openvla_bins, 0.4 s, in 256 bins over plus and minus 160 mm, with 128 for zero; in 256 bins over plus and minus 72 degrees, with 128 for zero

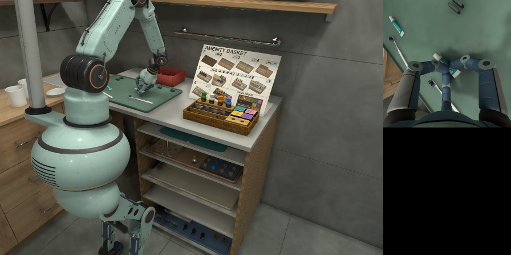R -288 -210 1440, -53 59 61, 73 68 -2, 9, tips 0 -5 131, 16 6 132, -15 6 133. Base. Camera 1390, 2 -87 -50

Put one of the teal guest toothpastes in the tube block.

177 128 86 146 126 108 0 128 128 128 128 128 128 128 128 128 128 128 128
